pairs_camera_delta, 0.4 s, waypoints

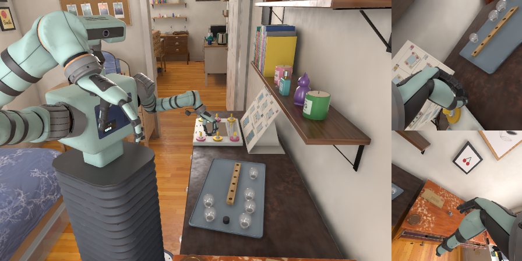R -149 1 513, 2 90 44, 88 19 -44, 81, tips 13 -10 103, 18 89 104, 3 90 105. L 75 10 1371, 3 91 42, -95 -11 30, 17, tips 13 -22 105, 18 -51 106, 3 -52 105. Base. Camera 713, -2 -90 -43

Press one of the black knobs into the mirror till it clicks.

R: position x=-1 y=+0 z=+0 | L: position x=-48 y=-54 z=+151 rotation rx=+0.0 ry=-18.2 rz=-8.4 grip=-15 thumb thumb_x=+2 thumb_y=-13 thumb_z=-3 index index_x=-1 index_y=+9 index_z=-3 middle middle_x=+0 middle_y=+3 middle_z=-1
